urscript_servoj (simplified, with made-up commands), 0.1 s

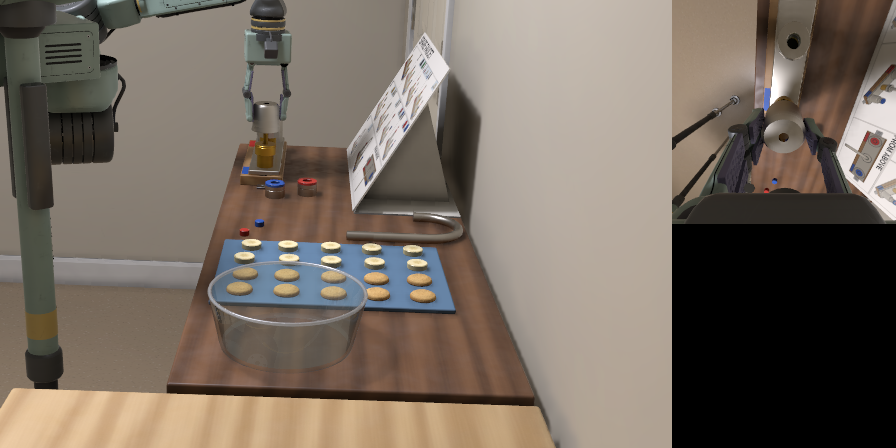R joints -71 107 71 107 67 102 78, 652 106 140, 0 0 -100, 87 -49 0, 49. Torso joints 618. Base. Camera -377 -1419 558, 59 74 -33, 79 -61 5
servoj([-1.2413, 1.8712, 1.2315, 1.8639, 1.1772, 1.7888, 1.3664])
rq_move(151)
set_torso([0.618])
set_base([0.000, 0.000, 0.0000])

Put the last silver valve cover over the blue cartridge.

servoj([-1.2443, 1.8567, 1.2474, 1.8807, 1.1929, 1.7744, 1.3616])
rq_move(163)
